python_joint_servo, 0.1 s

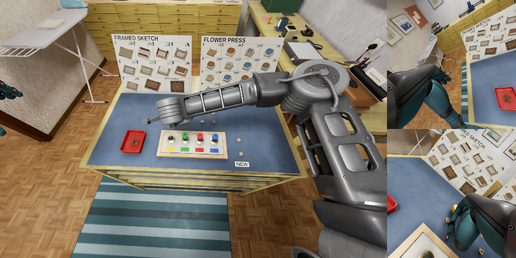R joints 105 28 -111 101 -118 74 -84, 585 -79 937, 0 0 -100, 97 -26 0, 1, tips 18 34 106, 19 57 108, 7 44 65, -10 42 58. L joints 99 53 -61 98 75 -98 40, 560 272 1213, 0 0 -100, -100 0 0, 96, tips 15 12 123, 21 -106 124, 4 -106 125, -13 -107 122. Torso joints 520. Base. Head -24 58. Camera 223 -28 1431, 49 -22 -85, -41 -91 0
right.servo_j([1.835, 0.487, -1.937, 1.771, -2.057, 1.293, -1.473])
right.gripper.move(0.001)
right.move_thumb(0.018, 0.034, 0.106)
right.move_index(0.019, 0.057, 0.108)
right.move_middle(0.007, 0.044, 0.065)
right.move_ring(-0.010, 0.042, 0.058)
left.servo_j([1.733, 0.921, -1.071, 1.716, 1.302, -1.710, 0.705])
left.gripper.move(0.096)
left.move_thumb(0.015, 0.012, 0.123)
left.move_index(0.021, -0.106, 0.124)
left.move_middle(0.004, -0.106, 0.125)
left.move_ring(-0.013, -0.107, 0.122)
torso.move(0.520)
base.move(0.000, 0.000, 0.000)
head.move(-0.421, 1.010)

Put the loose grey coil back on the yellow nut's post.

right.servo_j([1.859, 0.479, -1.917, 1.889, -2.047, 1.371, -1.380])
right.gripper.move(0.000)
right.move_thumb(0.018, 0.037, 0.104)
right.move_index(0.019, 0.053, 0.106)
right.move_middle(0.007, 0.044, 0.064)
